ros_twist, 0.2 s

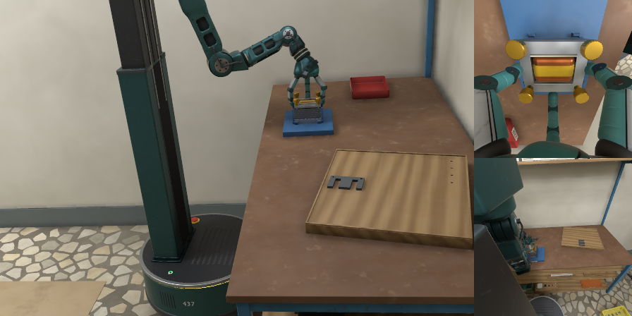R 470 87 93, 0 0 -100, -89 46 0, 78, tips 0 -60 152, 53 31 153, -17 10 147. Base. Camera 622 -1857 774, -20 88 -42, 98 18 -10

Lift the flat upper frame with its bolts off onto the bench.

twist: {linear: {x: 0.000, y: -0.003, z: 0.020}, angular: {x: 0.00, y: 0.00, z: 0.00}}
gripper: {position: 0.063}
thumb: {thumb_x: 0.000, thumb_y: -0.006, thumb_z: 0.002}
index: {index_x: 0.005, index_y: 0.005, index_z: 0.005}
middle: {middle_x: 0.004, middle_y: -0.005, middle_z: -0.005}
cmd_vel: {linear: {x: 0.000, y: 0.000}, angular: {z: 0.00}}
